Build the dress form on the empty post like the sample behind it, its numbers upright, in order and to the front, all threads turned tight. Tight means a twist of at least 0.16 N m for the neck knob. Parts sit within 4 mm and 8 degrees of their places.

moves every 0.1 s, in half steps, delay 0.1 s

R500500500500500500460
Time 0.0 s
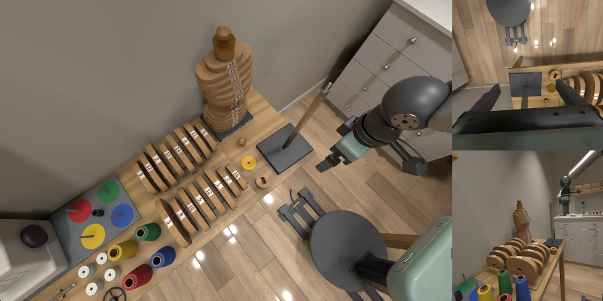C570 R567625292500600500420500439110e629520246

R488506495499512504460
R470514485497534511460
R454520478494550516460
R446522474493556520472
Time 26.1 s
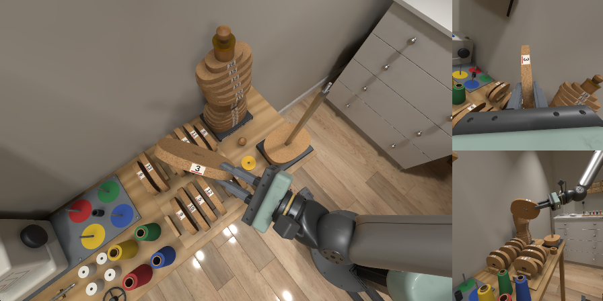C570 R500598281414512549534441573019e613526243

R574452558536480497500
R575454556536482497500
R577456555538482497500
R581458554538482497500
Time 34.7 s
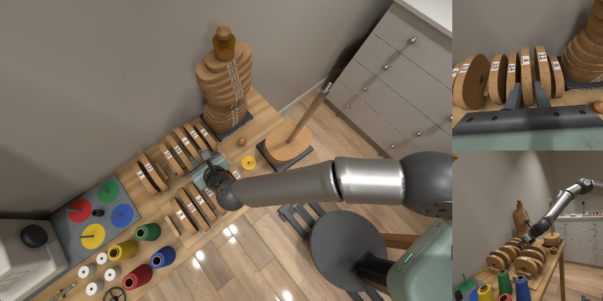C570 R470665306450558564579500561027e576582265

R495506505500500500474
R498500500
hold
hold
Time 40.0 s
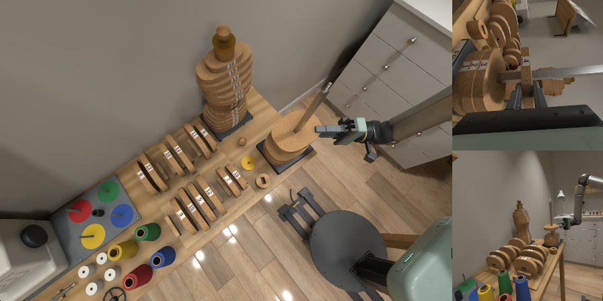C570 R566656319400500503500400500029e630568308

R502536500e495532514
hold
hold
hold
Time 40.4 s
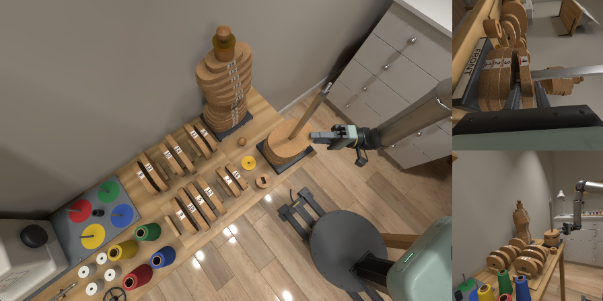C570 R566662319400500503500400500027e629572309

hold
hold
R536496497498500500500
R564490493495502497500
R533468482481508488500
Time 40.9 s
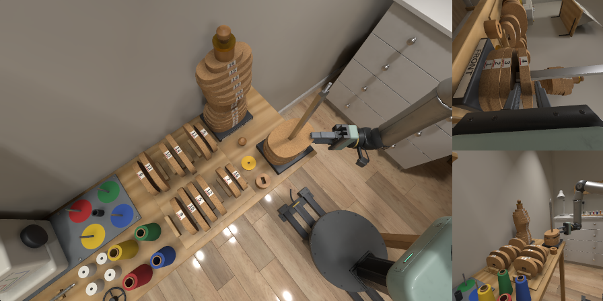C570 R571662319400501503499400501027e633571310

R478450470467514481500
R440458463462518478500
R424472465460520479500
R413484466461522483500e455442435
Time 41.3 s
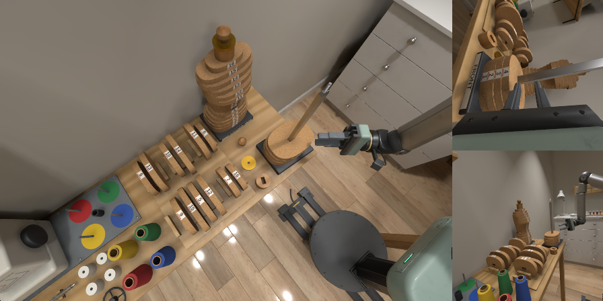C570 R565653313402517512487404527026e629552297

R411492464461524485500
R408496463461526485500
R412496462462528487500
R416500459463530491500
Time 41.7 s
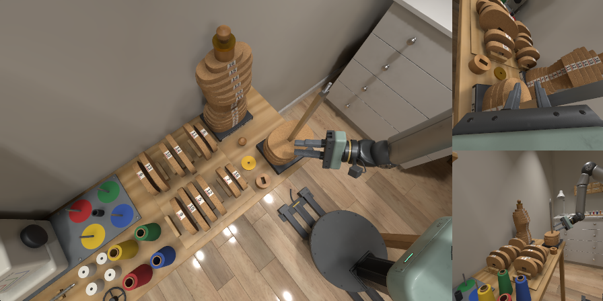C570 R545651304408533523485419557026e619544284

R419502456463530493500
R423504453464530494500e455490451
R428504450462532497500e451496450
R430506443465534500500
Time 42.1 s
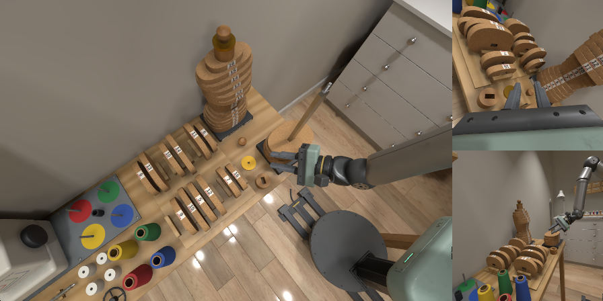C570 R527652294417546531497440580026e609542274

R436508440468536504500
R439512437469538508500
R443512436469538510500
R447514435474540511500
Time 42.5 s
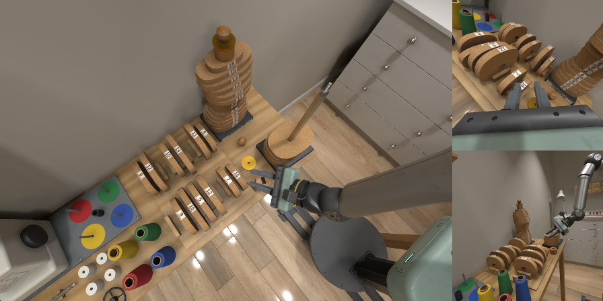C570 R512654280425552541523463590026e598545264

R449516434476540512500
R449520434478542512500
R450520438478544512500
R450524440480544511500
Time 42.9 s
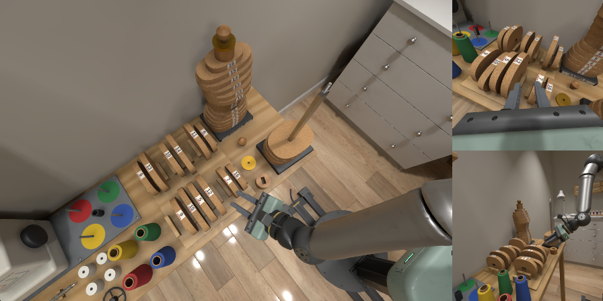C570 R499658264437555555557485581026e585554254

R454526445482542511500
R459524452484536510500
R468520462487528507500
R483510480493516504500
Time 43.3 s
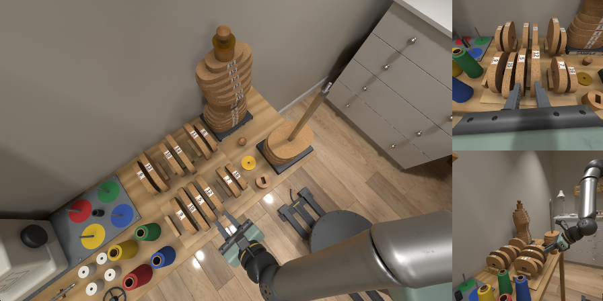C570 R491663254448558563576498565026e576566246

R494504493
hold
hold
R489510513
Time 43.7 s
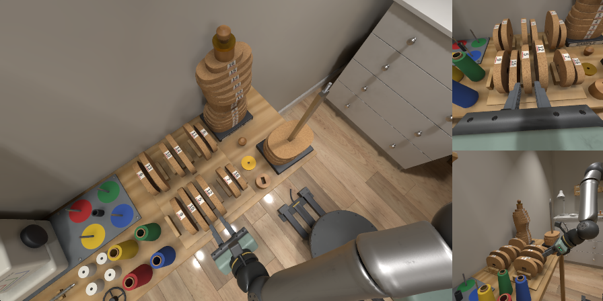C570 R489664252451558564579500561026e575567246

R480520526
R478526528
R481522525
R489514515
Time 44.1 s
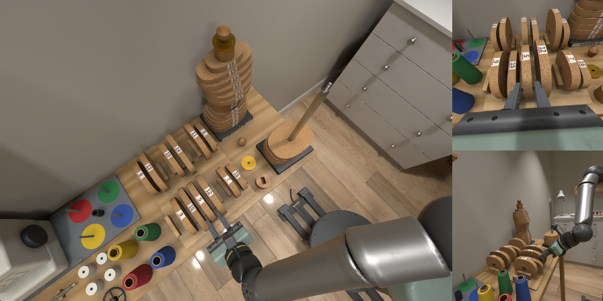C570 R485668257451558564579500561026e573572247

R495506505500500500474
hold
hold
hold
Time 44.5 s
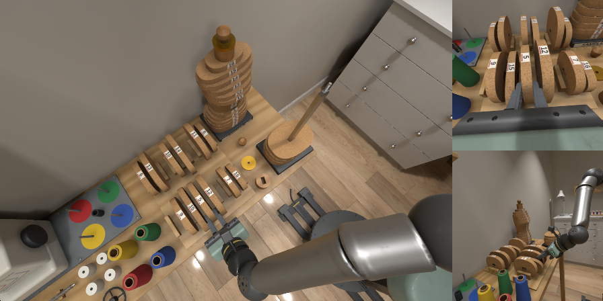C570 R484670258451558565579500561019e573573248

R500494500
R500464500
R500430500
R498406500503496503500
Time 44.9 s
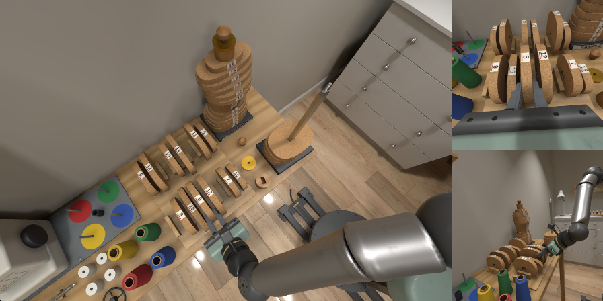C570 R484662258451558564579500561019e575568248

R499396504509492504500
R503390512518484506500
R509394518525478508500
R521404534532474506500
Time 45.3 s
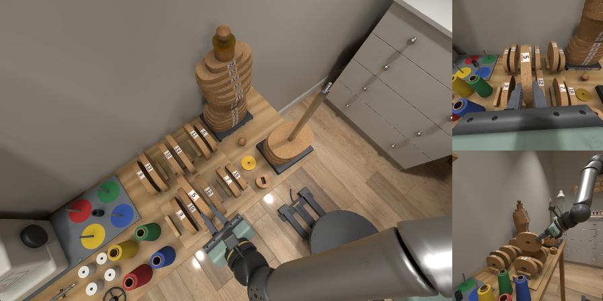C570 R485636261438545564570493571019e585552248

R532412546536474506500
R541422550538474505500
R546428555540474503500
R549432556541476500500
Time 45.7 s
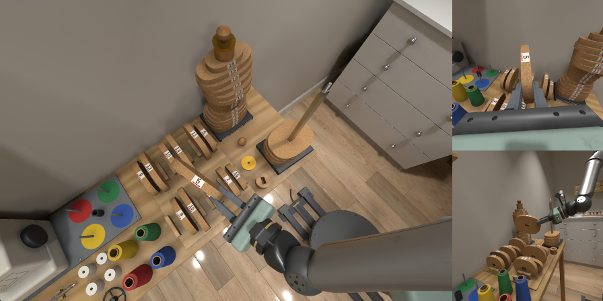C570 R494620271426527561556475579019e598539250

R553434557541476500500
R555436557539476501500
R557436558541478500500
R559436556541478498500
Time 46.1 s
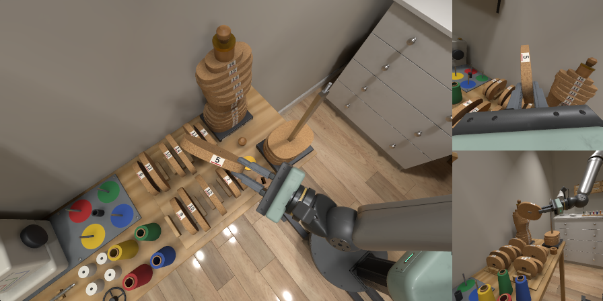C570 R508604286414507551540447575019e612529252

R563438555541478498500
R567440554543480498500
R568444551542480496500
R570446549542482494500
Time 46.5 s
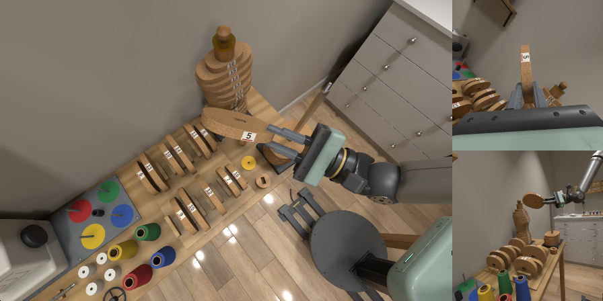C570 R521592296408497539529427562019e626522253

R574448548540482494500
R575454547540482494500
R582462548541482492500
R584474547541482490500
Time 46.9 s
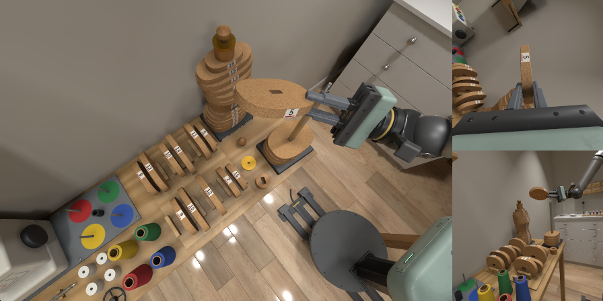C570 R539582307403492524517409538019e638518252

R586486547541482490500
R586502547538480489500
R586514547536482487500e511508528
R574520542532484488500e505512530
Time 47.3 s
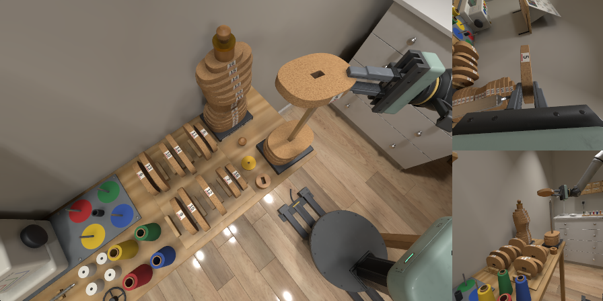C570 R558582318400497509504401511019e644519257

R555522530524488490500
R529514518513494495500
hold
hold
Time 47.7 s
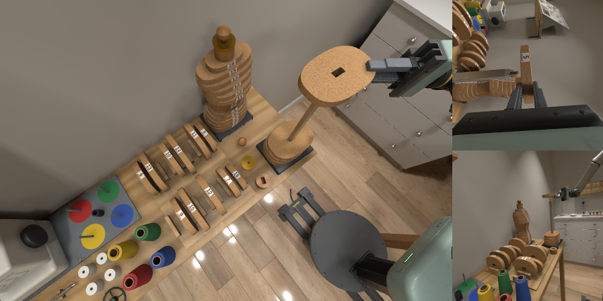C570 R566585322400501503499400500019e644520260

hold
hold
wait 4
R500526498
R500552498499500502500
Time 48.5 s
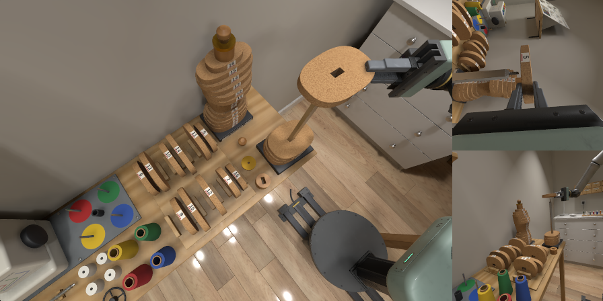C570 R566586322400501503499400500019e644521262

R498556500
R500552500
R502558500
R500572500
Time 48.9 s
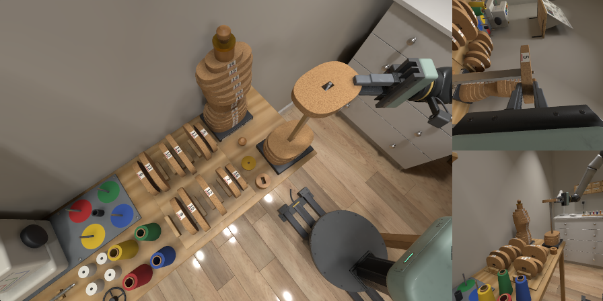C570 R566598322400499503501400500019e640526271

R498588500
R500598500
R500602500
R500602500e467570568
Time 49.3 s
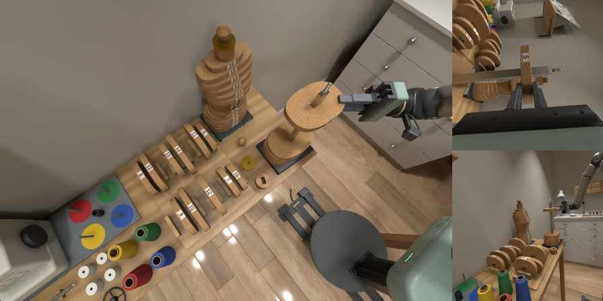C570 R566618322400500503500400500019e634538286

R500602500e466576564
R498602500
R500602500
R500598500500500500510
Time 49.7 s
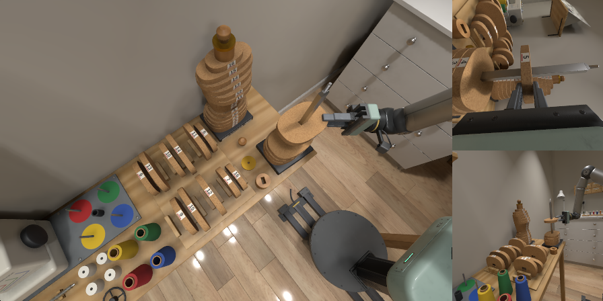C570 R566644322400500502500400500019e628557300

R500582500500500500507
R500562498
R500534498
hold
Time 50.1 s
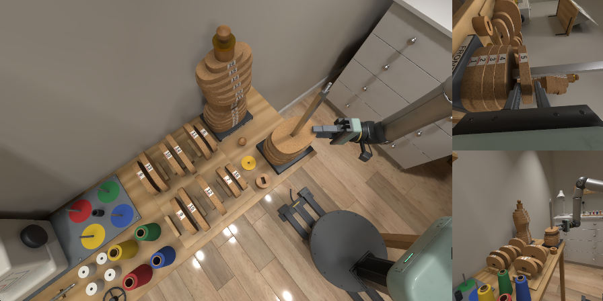C570 R565658322400499502501400500026e626569307

hold
hold
hold
hold
R532494496500500498500e505488497
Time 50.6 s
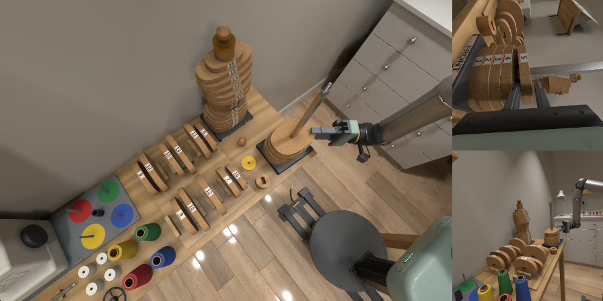C570 R566658321400500502500400501027e626569307

R552484487495504495500
R518462473485510491500
R467444459476516487500
R430456451471520484500
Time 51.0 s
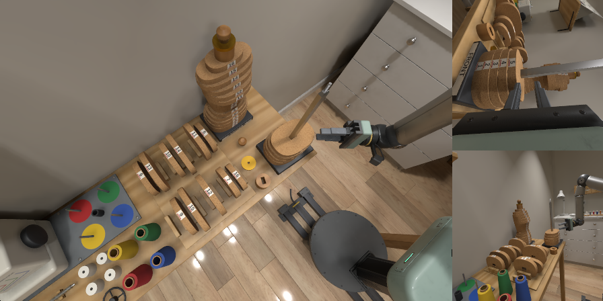C570 R568651316401507509494401511026e627557300

R417474456470520485500
R410486462470520487500
R409494465472522486500e456464439
R407498465472522488500e455472441
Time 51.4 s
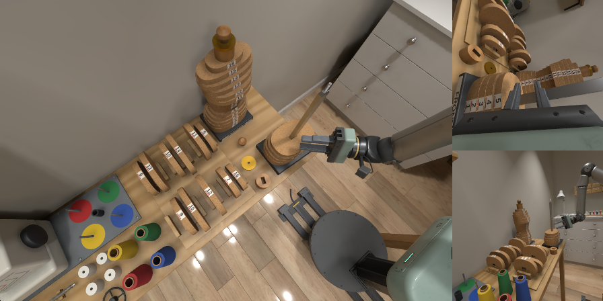C570 R548647307405522522487407535026e619546286

R405500466473524490500e460480446
R406500468471526491500e460484448
R407500465471526491500e459488448
R409502465471528493500e457494449
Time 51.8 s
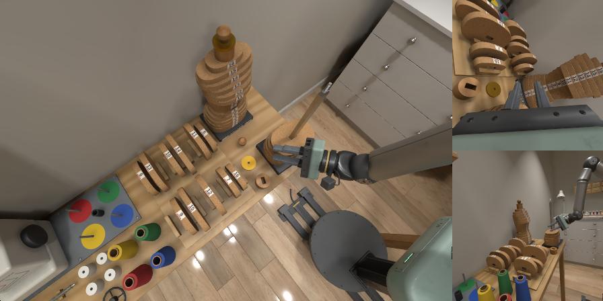C570 R525647298413536534490420560026e610542275

R408504463470530495500
R410504460470530497500
R412502460471530499500
R413504455471532501500
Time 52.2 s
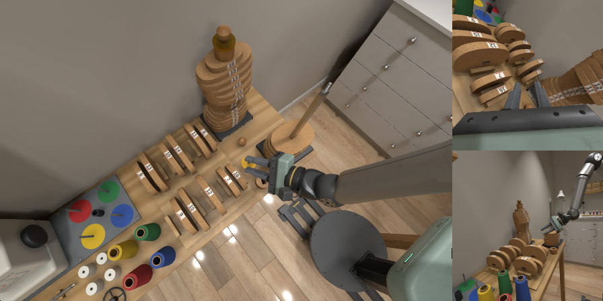C570 R507648290422545542503434575026e599544264

R414508453474532504500
R416510451475534506500
R418514450475536506500
R419516446475536508500
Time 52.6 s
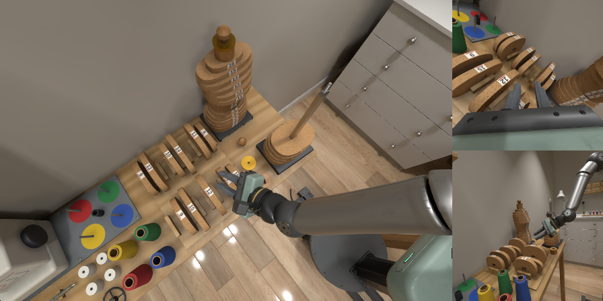C570 R487650279432552552526451583026e587552252

R423516445475538508500
R430518443475540508500
R436520440477540508500
R444518442477540508500
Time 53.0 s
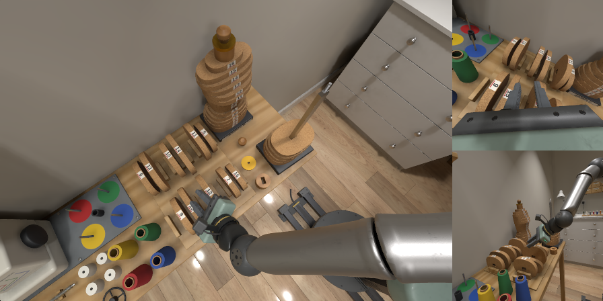C570 R471654266445559560553469579026e575566243

R452516440477538508500
R458514438477538508500
R462514437477538508500
R470512446479532507500
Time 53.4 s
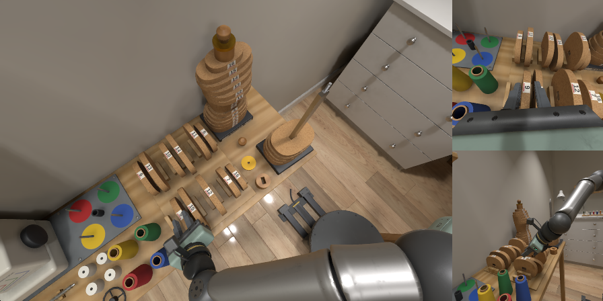C570 R461658250462569562578487562026e567585233

R479508458483526506500
R488502478491514504500
hold
hold
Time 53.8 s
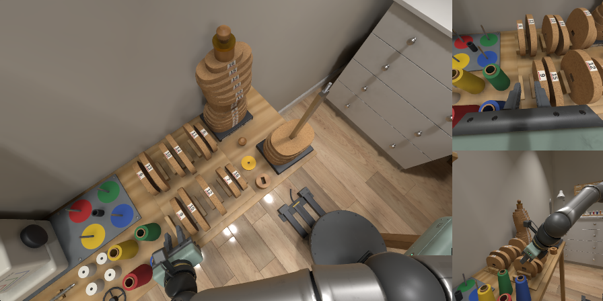C570 R459659246466572561583493555026e564594227

hold
R500500500 B501500500
B508500500
B522500500
B537500500
